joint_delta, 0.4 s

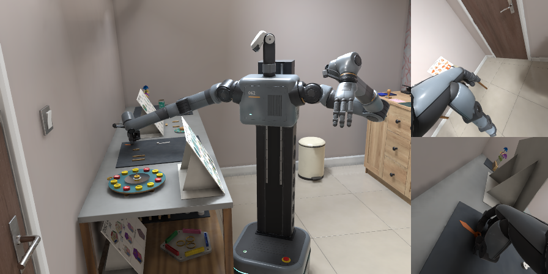R joints -19 69 15 42 43 -84 110, 52 -871 9, 0 0 -100, -95 -32 0, 2, tips 17 32 108, 25 57 110, 6 44 75, -13 40 67. L joints 13 75 24 127 77 -99 33, 477 375 356, 0 0 -100, -100 0 0, 96, tips 17 13 122, 29 -106 123, 6 -107 125, -18 -107 121. Torso joints 626. Base. Camera 1896 460 736, -87 -39 -30, -39 92 -5

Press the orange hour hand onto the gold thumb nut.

R490502510511501493501498t501505498i500495497m500500497r500500497 B500500500
